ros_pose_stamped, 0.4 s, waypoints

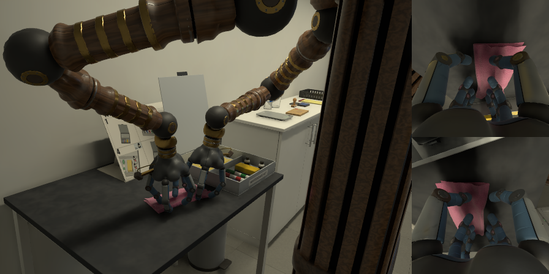R 400 -26 32, 9 15 -99, -50 86 8, 62, tips 0 -41 179, 41 0 179, 0 41 179, -41 0 179. L 432 91 30, 0 -17 -99, 87 49 -8, 62, tips 0 41 179, 41 0 179, 0 -41 179, -40 0 179. Base. Camera -204 799 560, 56 -78 -30, -80 -60 6
right_pose: {position: {x: 0.4005, y: -0.0259, z: 0.0316}, orientation: {x: -0.256, y: 0.963, z: 0.060, w: 0.061}}
right_gripper: {position: 0.0617}
right_thumb: {thumb_x: 0.0000, thumb_y: -0.0405, thumb_z: 0.1788}
right_index: {index_x: 0.0410, index_y: -0.0002, index_z: 0.1788}
right_middle: {middle_x: 0.0000, middle_y: 0.0408, middle_z: 0.1790}
right_ring: {ring_x: -0.0407, ring_y: 0.0002, ring_z: 0.1788}
left_pose: {position: {x: 0.4320, y: 0.0911, z: 0.0303}, orientation: {x: 0.501, y: 0.862, z: -0.072, w: 0.043}}
left_gripper: {position: 0.0620}
left_thumb: {thumb_x: 0.0000, thumb_y: 0.0407, thumb_z: 0.1787}
left_index: {index_x: 0.0409, index_y: 0.0003, index_z: 0.1788}
left_middle: {middle_x: -0.0003, middle_y: -0.0409, middle_z: 0.1786}
left_ring: {ring_x: -0.0404, ring_y: 0.0003, ring_z: 0.1790}
base: {forward: 0.0000, left: 0.0000, turn_left: 0.000}

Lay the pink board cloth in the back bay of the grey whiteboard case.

right_pose: {position: {x: 0.4020, y: -0.0289, z: 0.0206}, orientation: {x: -0.252, y: 0.965, z: 0.049, w: 0.060}}
right_gripper: {position: 0.0487}
right_thumb: {thumb_x: 0.0000, thumb_y: -0.0332, thumb_z: 0.1768}
right_index: {index_x: 0.0307, index_y: -0.0003, index_z: 0.1757}
right_middle: {middle_x: 0.0000, middle_y: 0.0296, middle_z: 0.1760}
right_ring: {ring_x: -0.0305, ring_y: 0.0002, ring_z: 0.1758}
left_pose: {position: {x: 0.4354, y: 0.0928, z: 0.0197}, orientation: {x: 0.501, y: 0.862, z: -0.063, w: 0.041}}
left_gripper: {position: 0.0521}
left_thumb: {thumb_x: 0.0000, thumb_y: 0.0346, thumb_z: 0.1767}
left_index: {index_x: 0.0312, index_y: 0.0001, index_z: 0.1762}
left_middle: {middle_x: -0.0003, middle_y: -0.0318, middle_z: 0.1757}
left_ring: {ring_x: -0.0302, ring_y: 0.0003, ring_z: 0.1759}
base: {forward: 0.0000, left: -0.0001, turn_left: 0.000}
